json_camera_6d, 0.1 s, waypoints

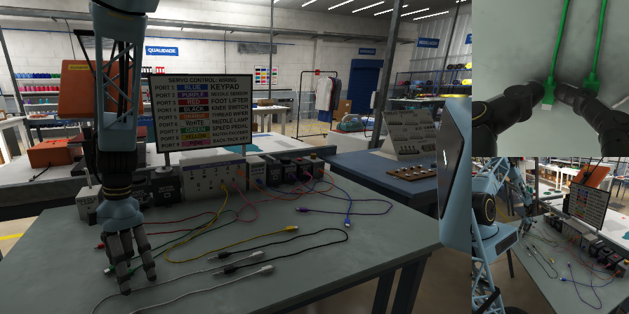R -304 267 588, -9 98 18, 77 18 -61, 9, tips 0 -18 175, 30 108 170, 0 14 177, -30 105 172. Camera 451, -1 -95 -30
{"arm": {"position": [-0.304, 0.267, 0.588], "rotation": [0.628, -0.087, 0.773, 0.773, 0.182, -0.607], "gripper": 0.009, "thumb": [0.000, -0.018, 0.175], "index": [0.030, 0.108, 0.170], "middle": [0.000, 0.014, 0.177], "ring": [-0.030, 0.105, 0.172]}}

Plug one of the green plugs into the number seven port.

{"arm": {"position": [-0.304, 0.261, 0.586], "rotation": [0.624, -0.091, 0.776, 0.776, 0.191, -0.601], "gripper": 0.000, "thumb": [0.000, 0.008, 0.162], "index": [0.030, 0.104, 0.172], "middle": [0.000, -0.024, 0.155], "ring": [-0.030, 0.100, 0.175]}}
